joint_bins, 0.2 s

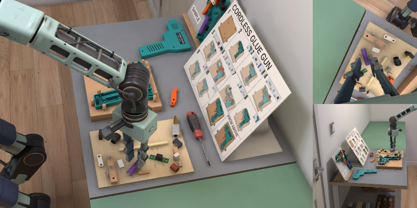R joints 57 40 31 90 -23 57 -61, 476 -313 880, 1 0 -100, -67 74 0, 26. Torso joints 293. Base. Camera 338 -1027 1880, 17 66 -73, 97 -23 3

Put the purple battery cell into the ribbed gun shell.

127 131 126 130 127 124 129 47 128 128 128 128
